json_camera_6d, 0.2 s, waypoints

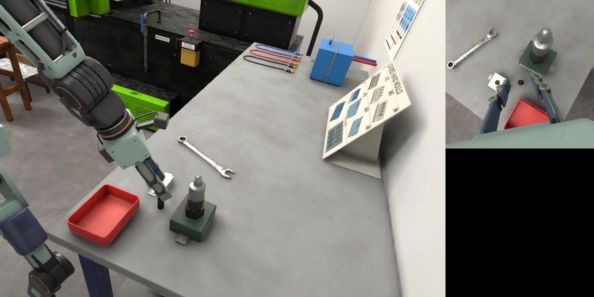R -143 79 654, 27 64 71, 39 60 -69, 52. Camera 1413, 14 -79 -60
{"arm": {"position": [-0.143, 0.079, 0.654], "rotation": [0.878, -0.470, 0.087, 0.392, 0.604, -0.694], "gripper": 0.052}}

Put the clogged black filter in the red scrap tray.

{"arm": {"position": [-0.145, 0.085, 0.660], "rotation": [0.878, -0.470, 0.087, 0.392, 0.604, -0.694], "gripper": 0.052}}
